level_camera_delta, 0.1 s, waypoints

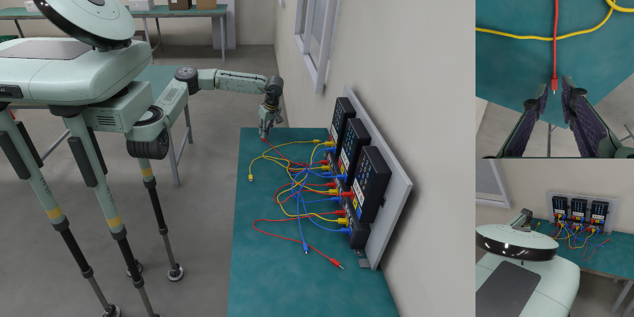R 115 721 1185, -11 98 18, -87 -1 -49, 21. Base. Camera 777, -1 59 81, 100 2 0

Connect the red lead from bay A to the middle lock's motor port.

R501530500500501500500 B500500500
